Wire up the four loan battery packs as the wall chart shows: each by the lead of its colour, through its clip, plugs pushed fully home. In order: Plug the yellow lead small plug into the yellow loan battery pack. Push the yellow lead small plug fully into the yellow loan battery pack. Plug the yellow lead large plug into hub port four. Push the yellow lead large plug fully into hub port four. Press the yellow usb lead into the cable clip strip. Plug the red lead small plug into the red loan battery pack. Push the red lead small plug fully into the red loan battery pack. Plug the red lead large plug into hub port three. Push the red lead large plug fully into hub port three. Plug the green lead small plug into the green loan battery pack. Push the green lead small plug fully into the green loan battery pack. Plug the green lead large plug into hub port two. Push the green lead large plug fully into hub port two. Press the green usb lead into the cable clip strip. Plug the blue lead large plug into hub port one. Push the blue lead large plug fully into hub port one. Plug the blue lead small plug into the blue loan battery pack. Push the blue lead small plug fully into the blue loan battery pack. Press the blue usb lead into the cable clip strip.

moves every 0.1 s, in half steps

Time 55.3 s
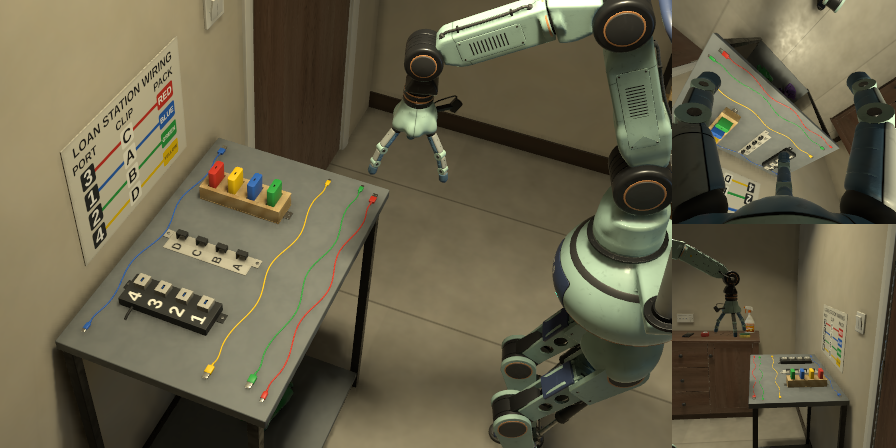C545 R551786585499600501488500401142t500418647i571541647m429541647e631692574

hold
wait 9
B502502499
B508506496
B517512492
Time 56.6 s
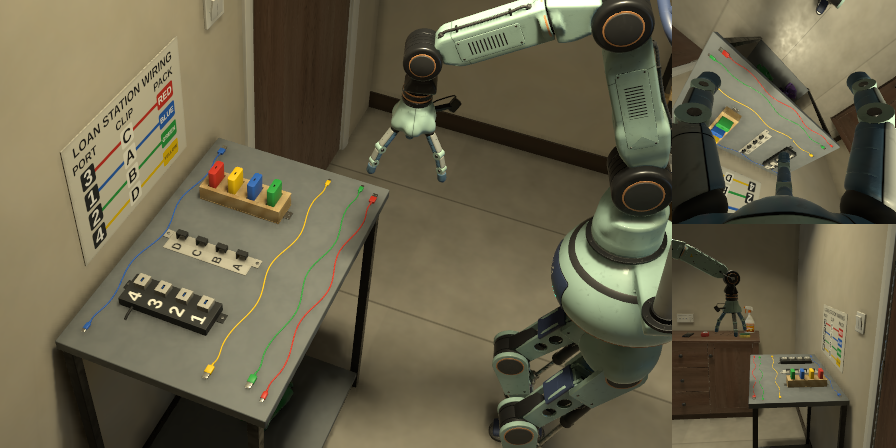C545 R551786585499600500488500401142t500418647i571541647m429541647e630692574

B526519488
B533524484
B539528481
B543531479
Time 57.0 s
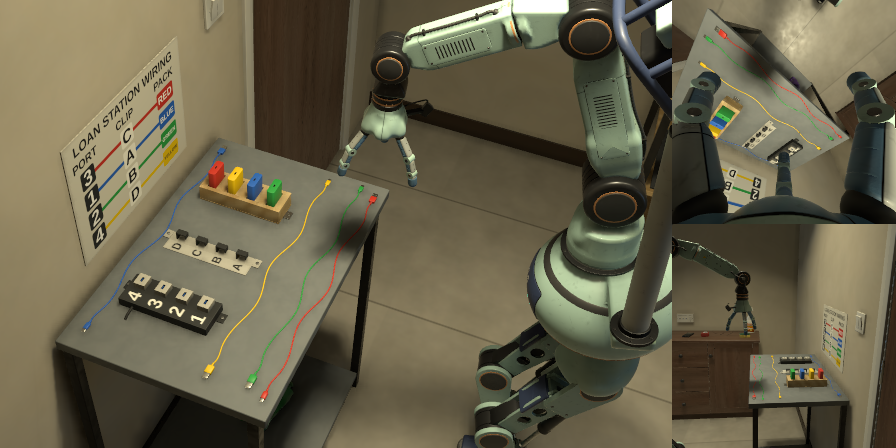C545 R536786582499600501483500401142t500418647i571541647m429541647e615692567

B545533478
B546534478
B546533478
B544532479
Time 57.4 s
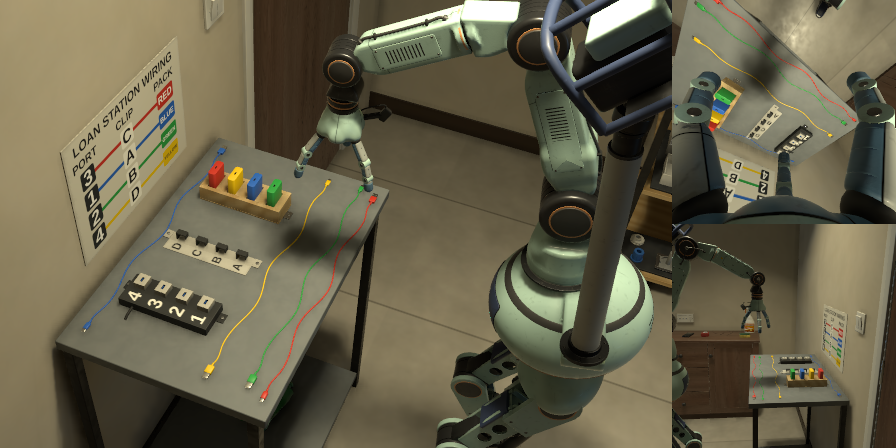C545 R512786578499600501476500403142t500418647i571541647m429541647e593692558

B540529481
B535525483
B528520486
B521515490
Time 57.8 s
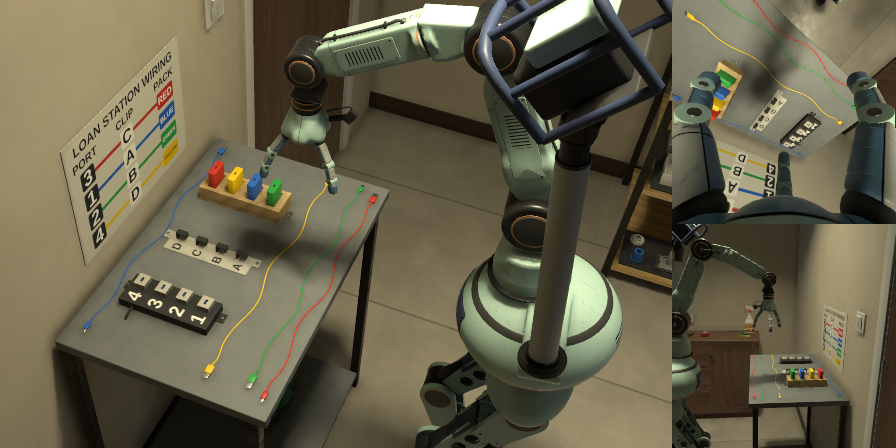C545 R497786576500600501471501404142t500418647i571541647m429541647e575692552

B513510494
hold
hold
B500500500
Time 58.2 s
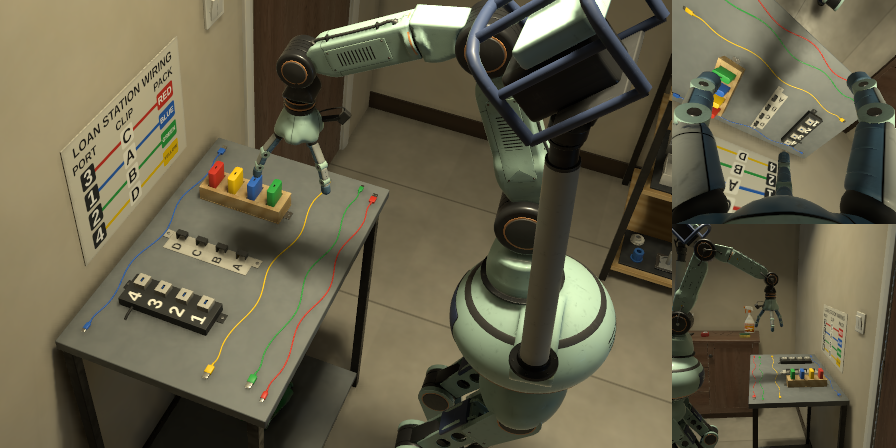C545 R496786576499600501471500404142t500418647i571541647m429541647e572692551

B502501499
B503502498
B504503498
B505504498
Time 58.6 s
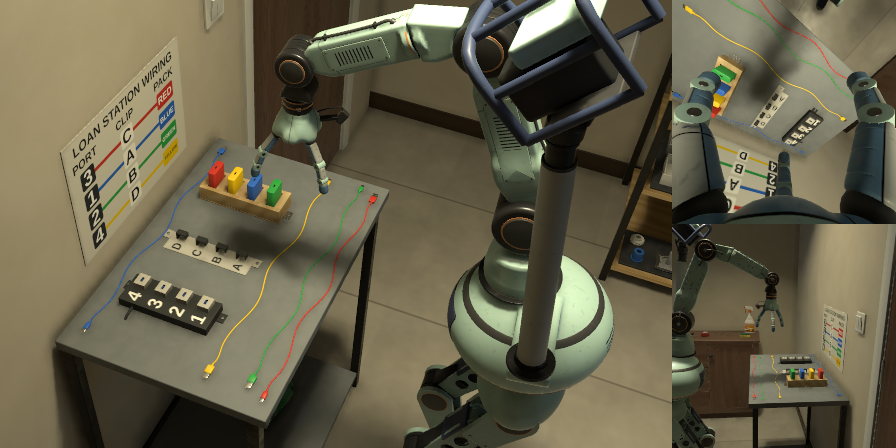C545 R494786576499600501470500405142t500418647i571541647m429541647e571692551

B505504498
B505504497
B506504497
B507505497
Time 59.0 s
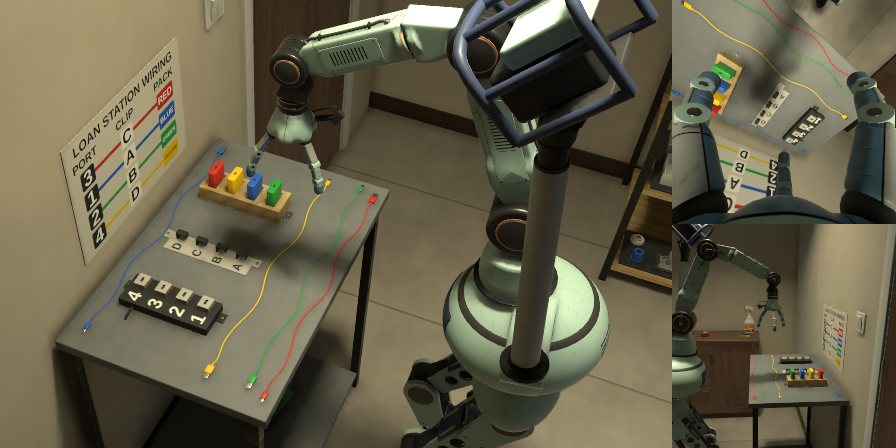C545 R491786576499600501469500405142t500418647i571541647m429541647e568692550

B507505497
B507505497
B507506496
B508506496
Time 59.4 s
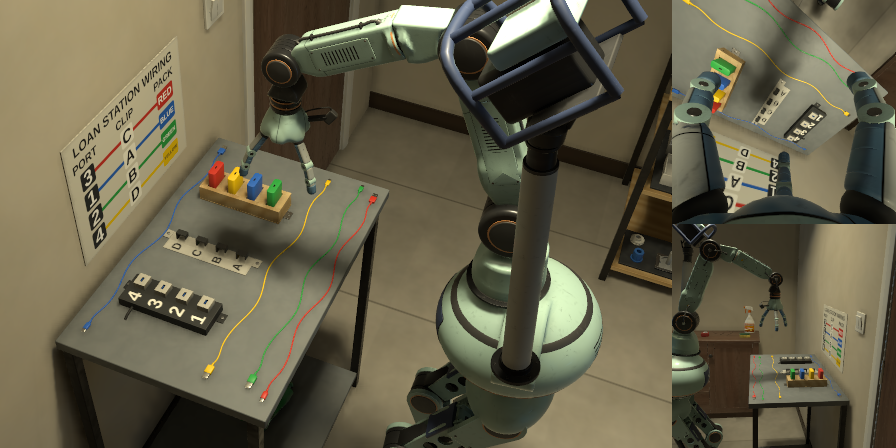C545 R488786576499600501468500405142t500418647i571541647m429541647e564692549

B508506496
B509506496
B509507496
B509507496
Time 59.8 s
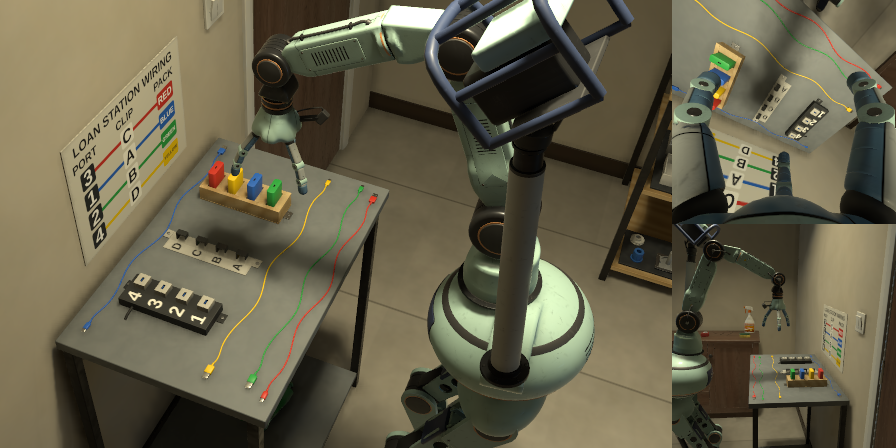C545 R484786575499600501467500406142t500418647i571541647m429541647e560692548

B508506496
B508506496
B508506496
B508506496
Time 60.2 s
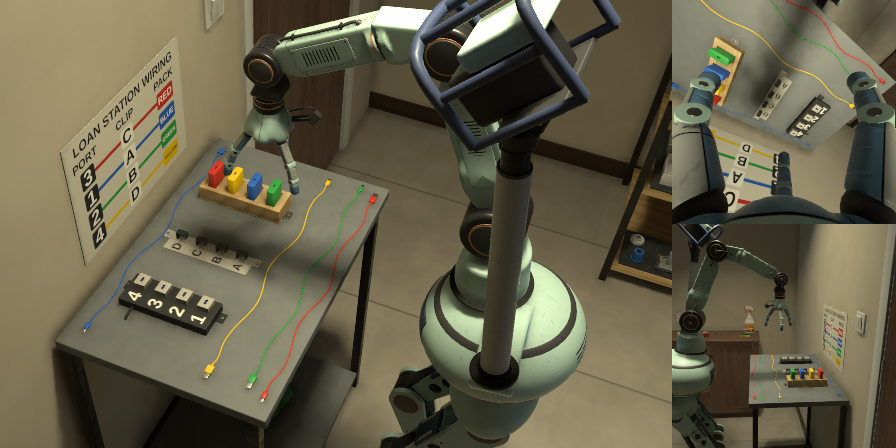C545 R481786575499600501466500406142t500418647i571541647m429541647e556692547

B508506496
B508506496
B507505496
B507505497
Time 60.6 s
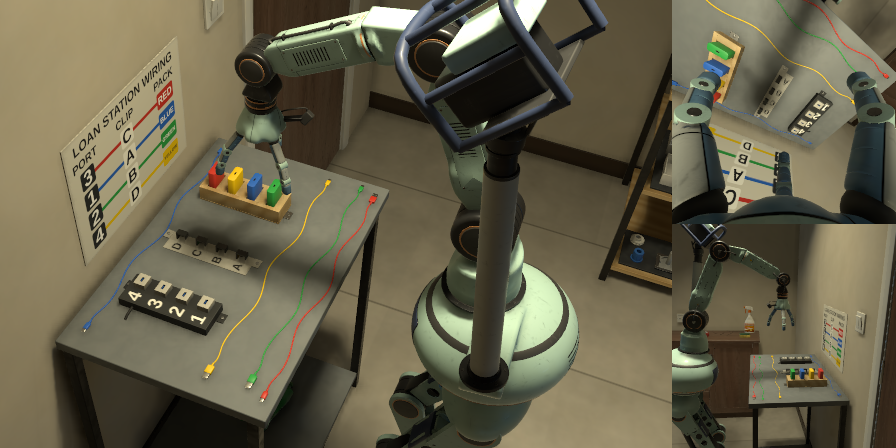C545 R477786575499600501465500406142t500418647i571541647m429541647e552692546

B506505497
B505504497
B505503498
B505503498
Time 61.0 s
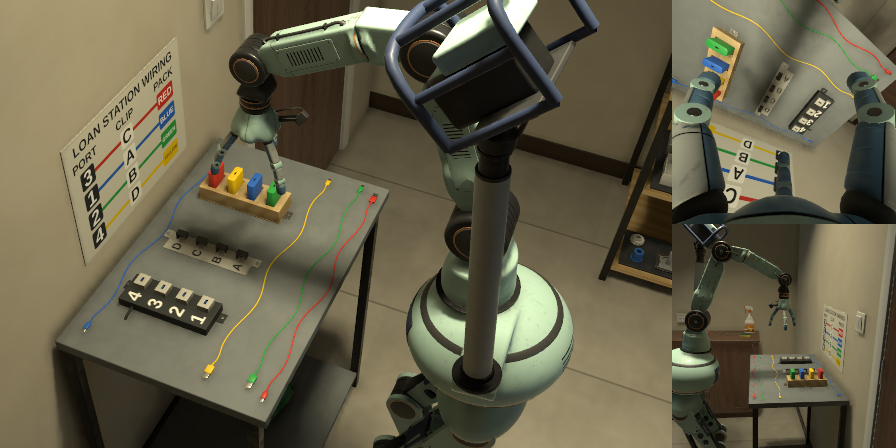C545 R474786575499600501464500407142t500418647i571541647m429541647e549692545

B504503498
B503503498
hold
B501501499
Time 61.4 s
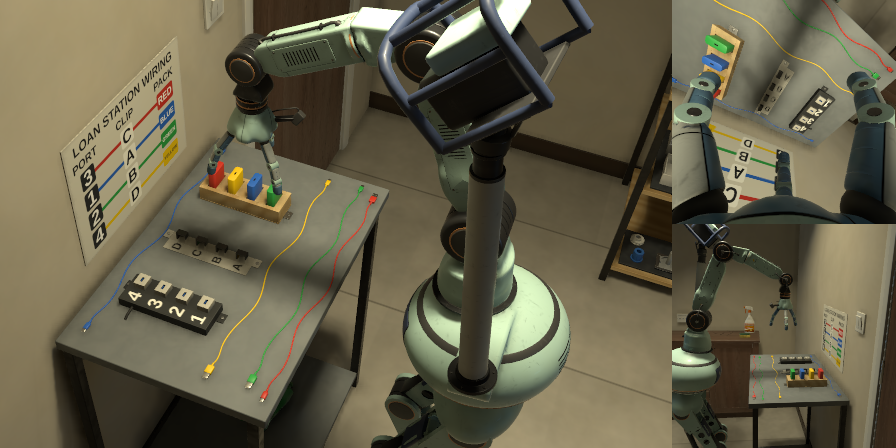C545 R473786575500600501464501407142t500418647i571541647m429541647e547692545

hold
hold
hold
hold
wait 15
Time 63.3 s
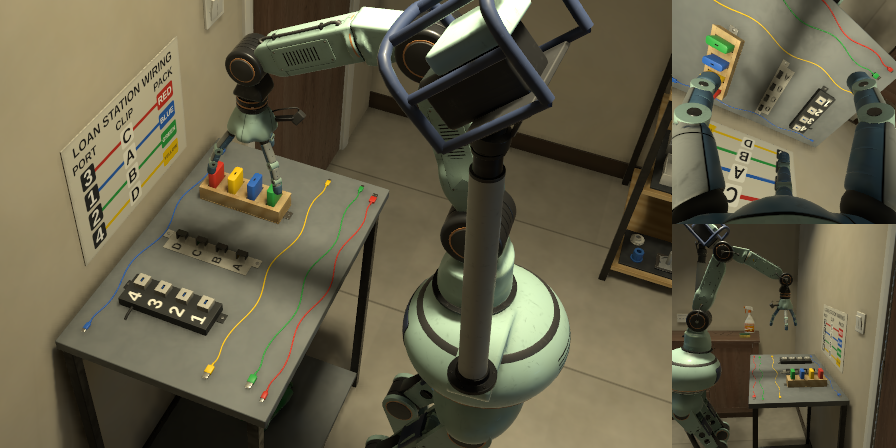C545 R473786575499600501464500407142t500418647i571541647m429541647e547692545

R485510484500506500500
R466522464500512500500
R447536447500518500500
R436544437500522500500
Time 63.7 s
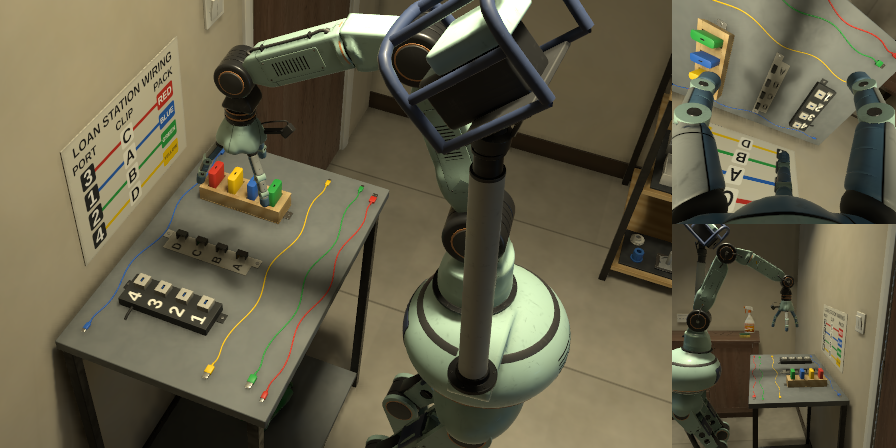C545 R466790569500600501456501410142t500418647i571541647m429541647e542694544

R431546431500524500500
R431546431500526500500
R431546431499526502500
R429546430499526502500
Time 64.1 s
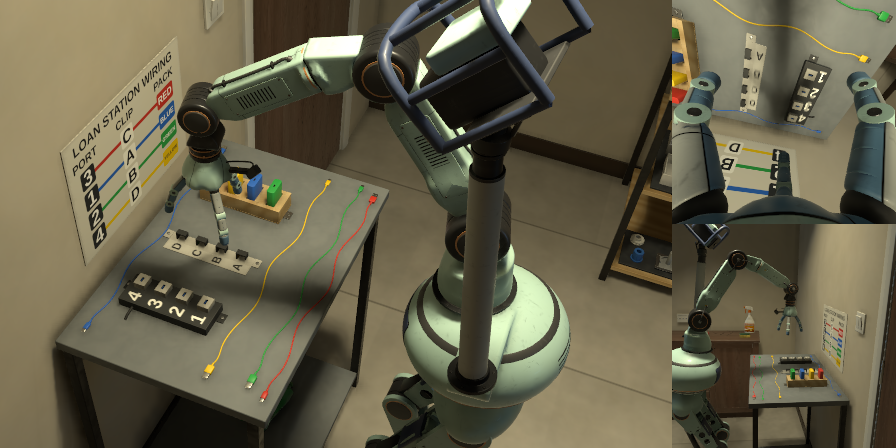C545 R453799556500600501441501419142t500418647i571541647m429541647e528701542

R431546431497524501500
R431546431497524501500
R431546431499524502500
R429546430499526502500
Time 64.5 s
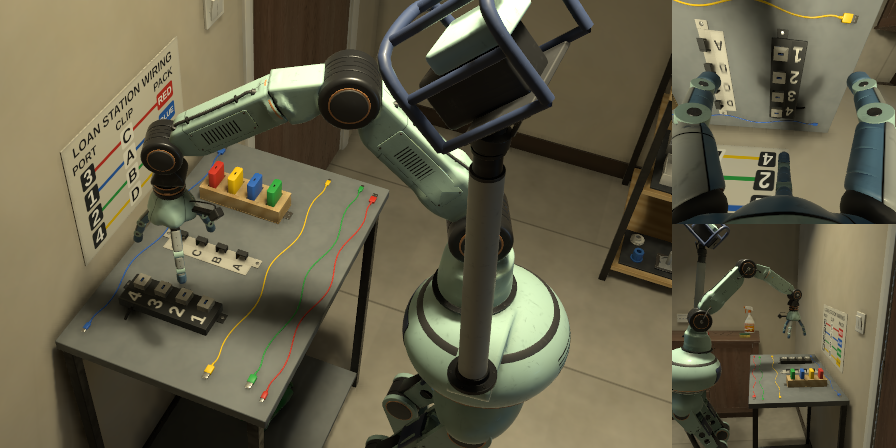C545 R435810539500600501426501433142t500418647i571541647m429541647e514712537

R429546430499526502500
R431548431499524502500
R432554435499522502500
R433560444499520502500
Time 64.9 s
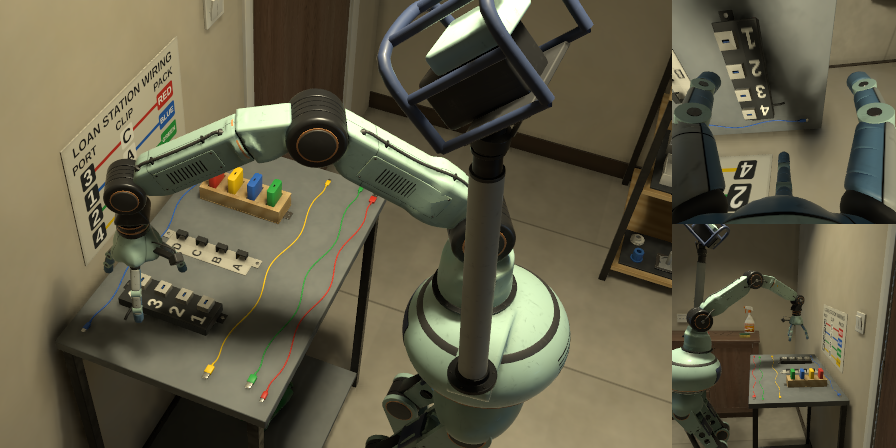C545 R420821524500600500415501448142t500418647i571541647m429541647e500728529

R438574461499518502500
R445584480499512502500
R459578496
R473566505499502502500
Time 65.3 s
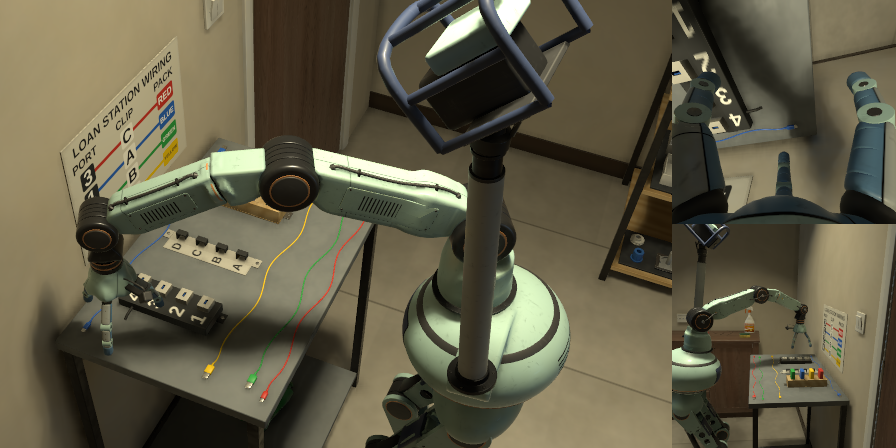C545 R408837518501600500410501456142t500418647i571541647m429541647e490749526

R482550508
R487534508
R489526507
R492524506
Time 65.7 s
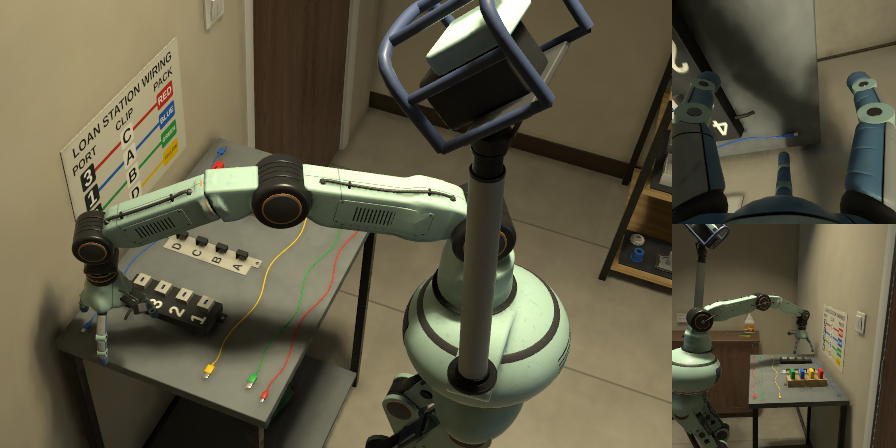C545 R405846519500600500410500457142t500418647i571541647m429541647e488759526

R493516502
R496508501
hold
hold
hold
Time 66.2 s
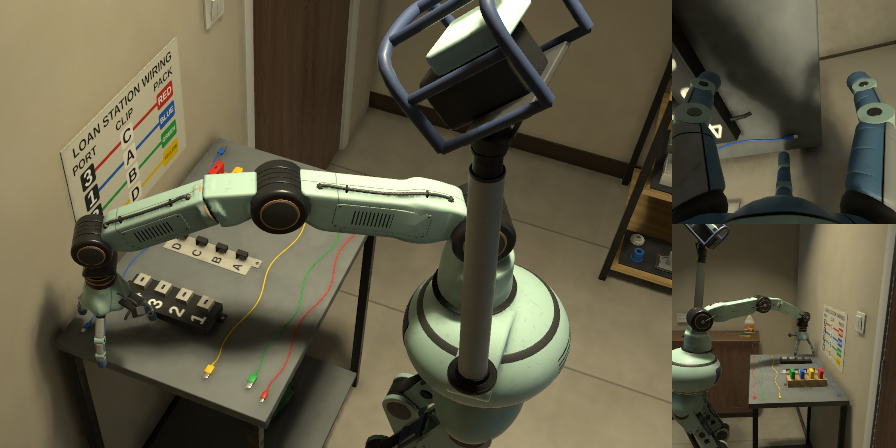C545 R404848520500600500410500457142t500418647i571541647m429541647e487762526

R492510506
R484518509
R489522507
R496520501
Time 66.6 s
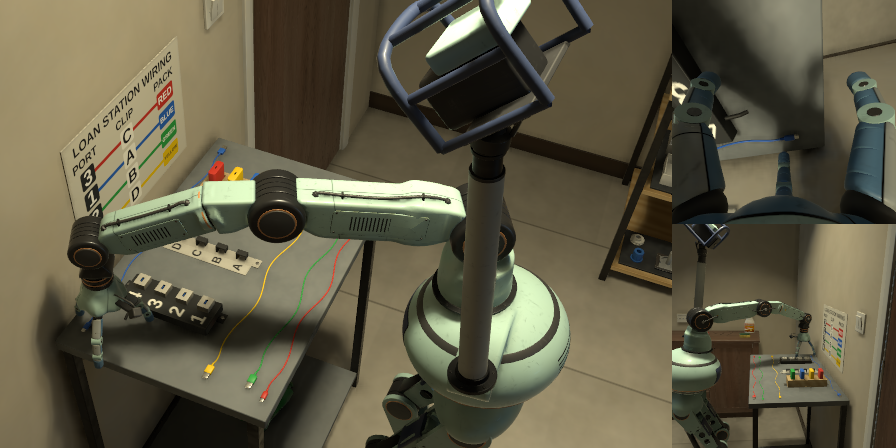C545 R402851521500600500410500457142t500418647i571541647m429541647e486768527

R501514498
hold
hold
hold
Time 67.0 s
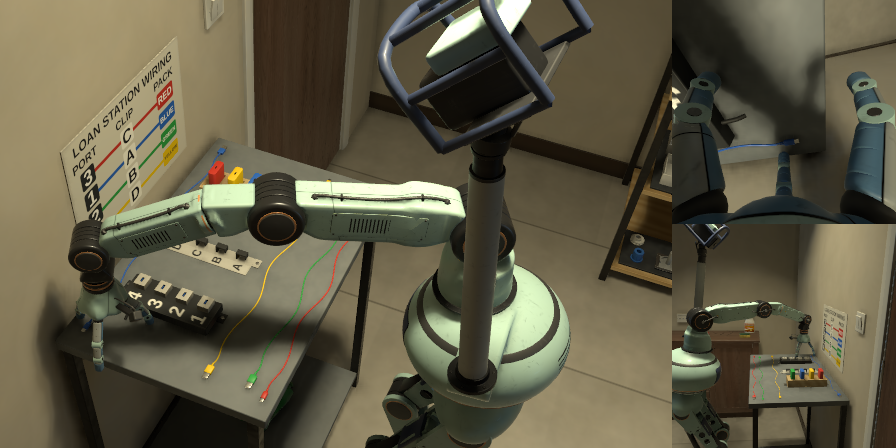C545 R402853521500600500410500457142t500418647i571541647m429541647e486769526

R500502500
R500504500
R500506500
R498506499
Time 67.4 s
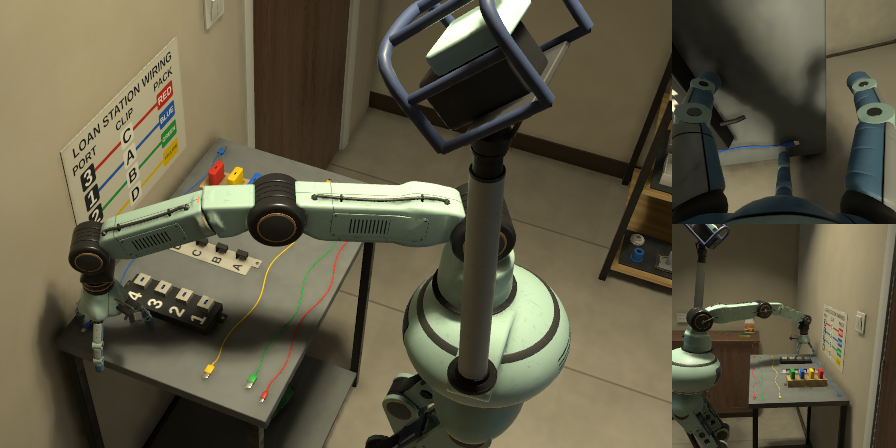C545 R402854521500600500410500457142t500418647i571541647m429541647e486770526

R498506499
R500506500
R502508501
R500500500
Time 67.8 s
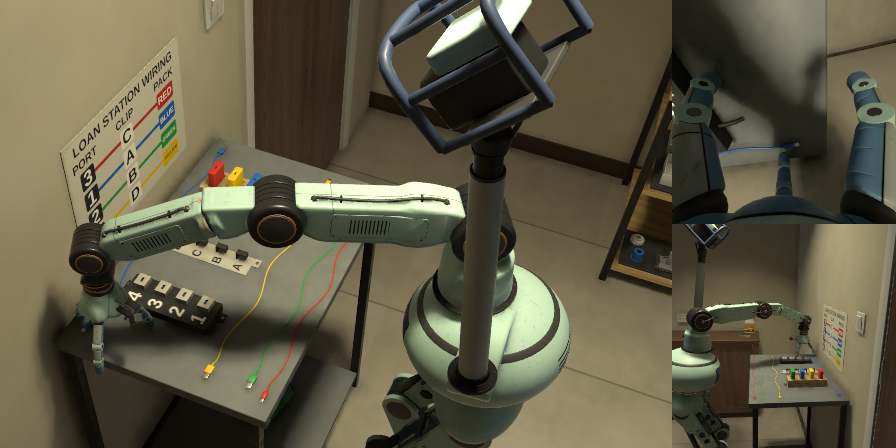C545 R402855521500600500410500457142t500418647i571541647m429541646e486771526

hold
hold
hold
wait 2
R504500499
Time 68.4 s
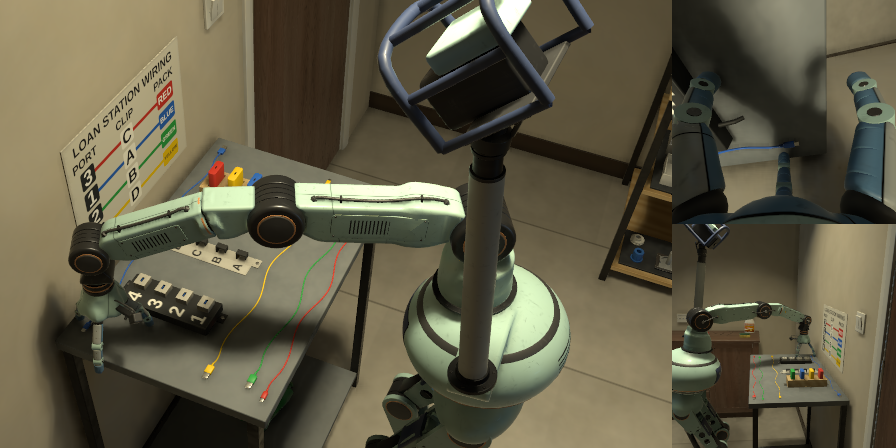C545 R402854521500600500410500457142t500418647i571541647m429541646e486771526

R511500498
R515500495
R520500492
R525498490m501499501
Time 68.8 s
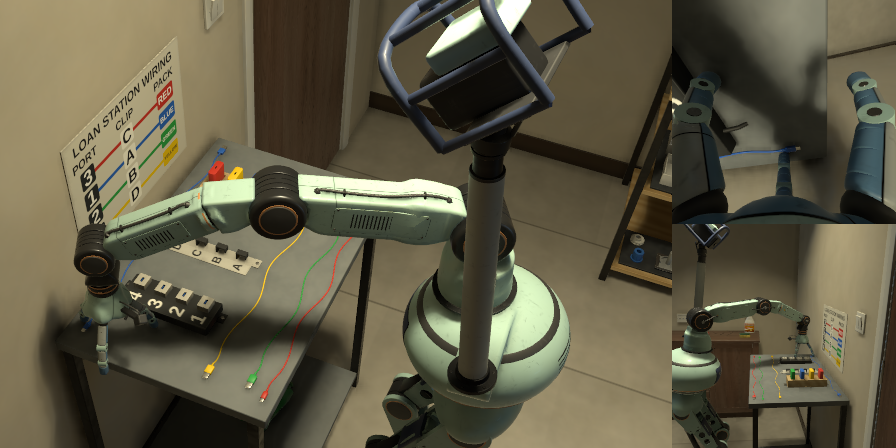C545 R405854520500600500410500456142t500418647i571541647m428541646e487764526

R531498490
R532500492
R532500492
R532500494
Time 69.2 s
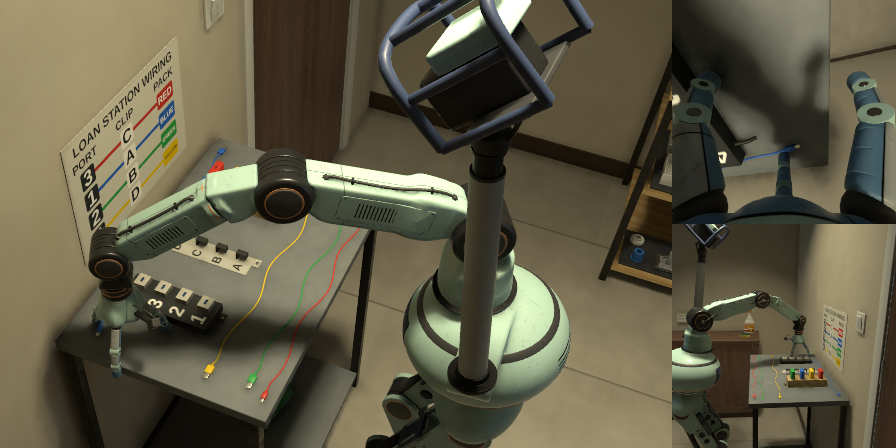C545 R412854518499600500410500456142t500418647i571541647m429541647e489753525

R528500493
R521500495m501499500
R513500498
R504494501
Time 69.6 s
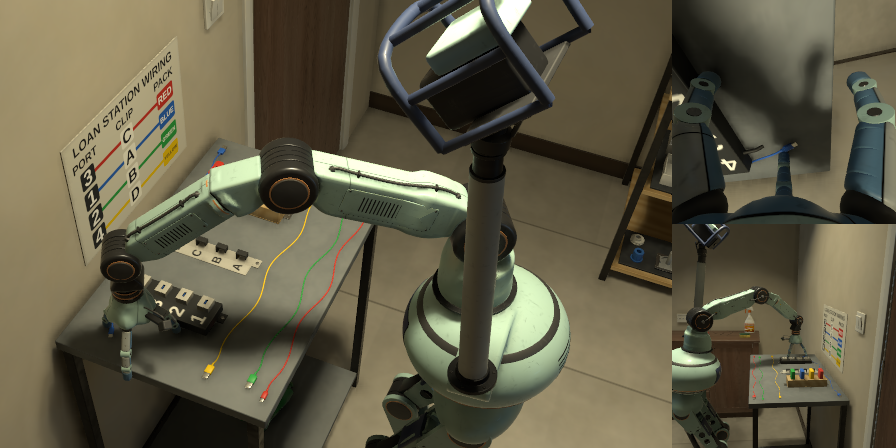C545 R417854517500600500410500456142t500418647i571541647m429541647e491748525

R495484502
R493462502m500501500
R498448499m499501500
R501462498
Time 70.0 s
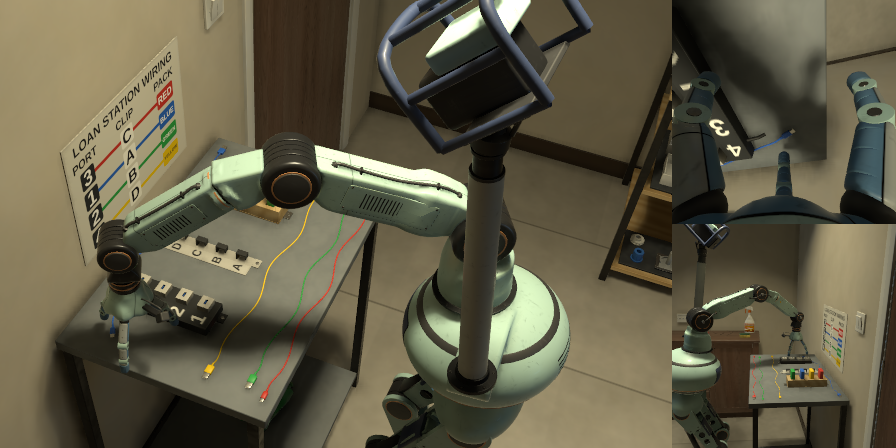C545 R416847517500600500410500456142t500418647i571541647m429541647e492745526

hold
hold
R499500502
hold
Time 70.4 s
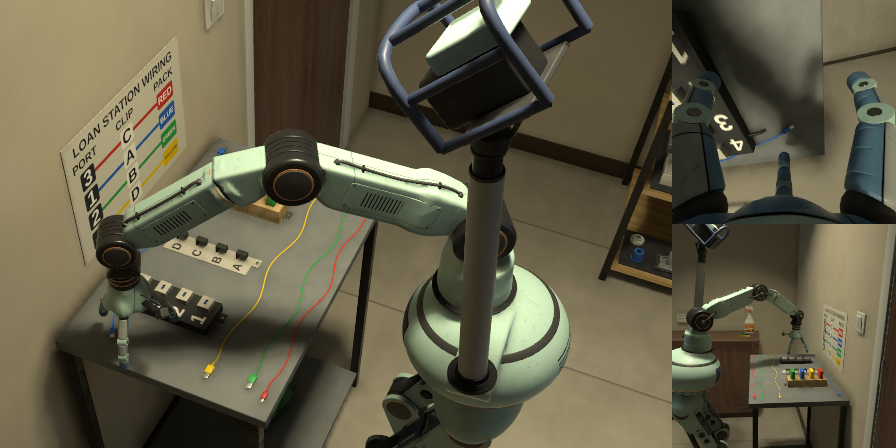C545 R416845517500600500410500456142t500418647i571541647m429541647e492744526

hold
R503474497
R508444496
R513416500
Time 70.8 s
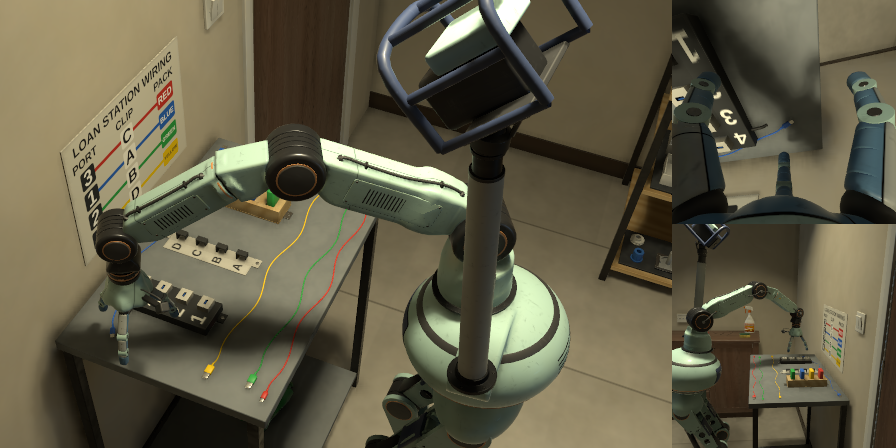C545 R417839517500600500410500456142t500418647i571541647m429541647e494740526

R516404508
R522416527500498500500
R527442550501496498500
R532468577501494498500
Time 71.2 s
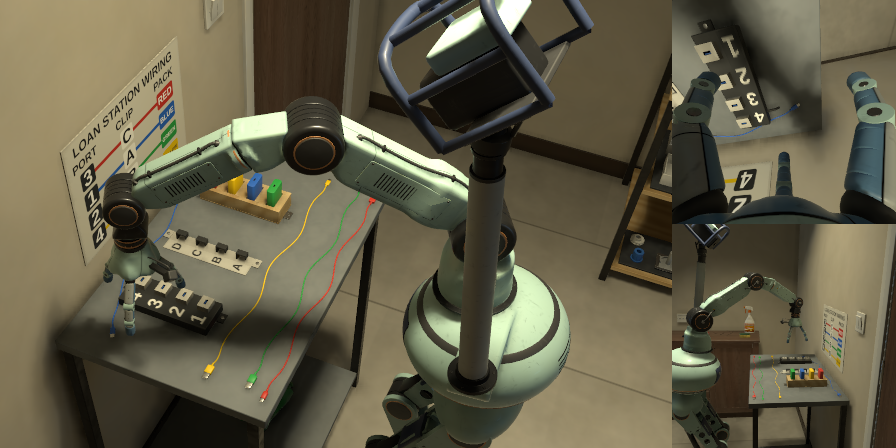C545 R421822522499600500411500455142t500418647i571541647m429541647e501727529

R535488599498494499500
R536498608498494499500
R536502608501494498500
R536504606503494499500
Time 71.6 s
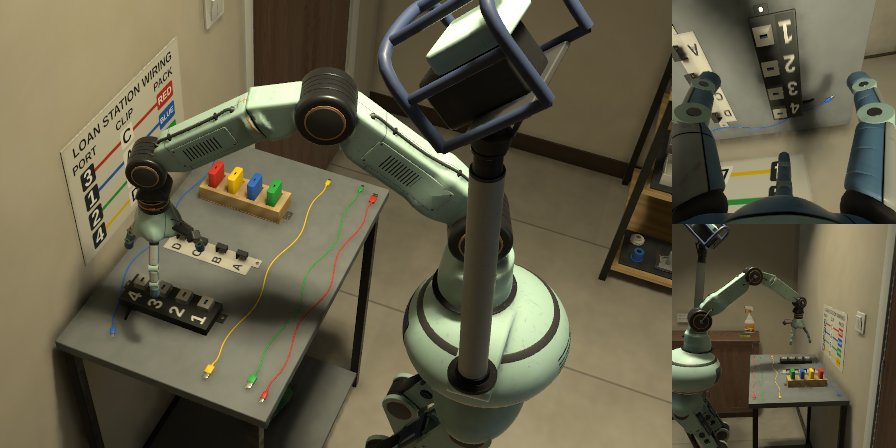C545 R429821545500600499413499451142t500418647i571541647m429541647e507720540

R538504607500494500500
R536502608500494500500
R537504611503494499500
R536504606503494499500
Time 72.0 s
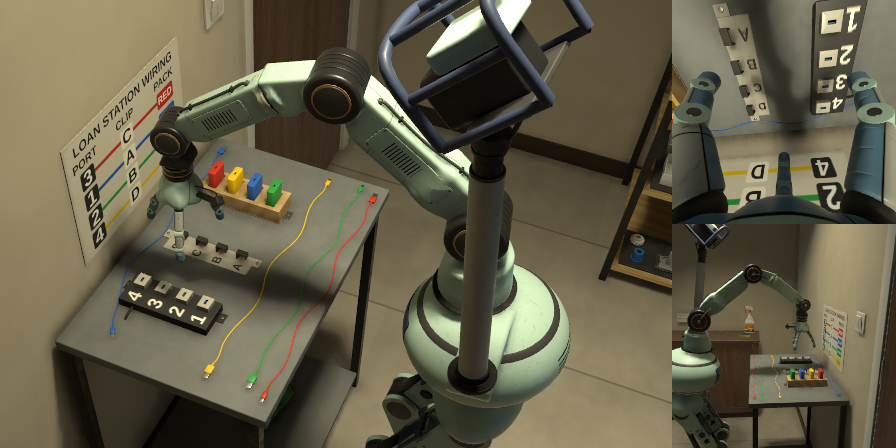C545 R437822566500600499415499447142t500418647i571541647m429541647e511718550

R536504606500494500500
R536504608500496500500
R538504609500496500500
R538504609502494501500
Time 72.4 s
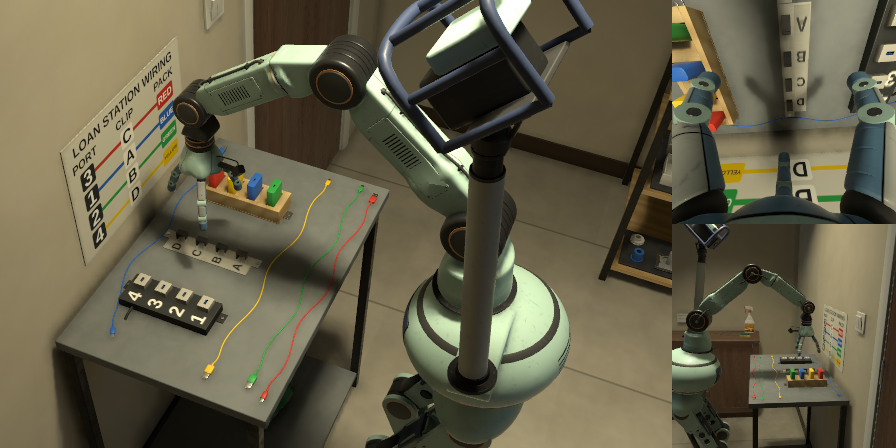C545 R446823592500600499417499444142t500418647i571541647m429541647e514718561

R536504608502494501500
R536504606501494498500
R536506606501494498500
R538506609502494501500
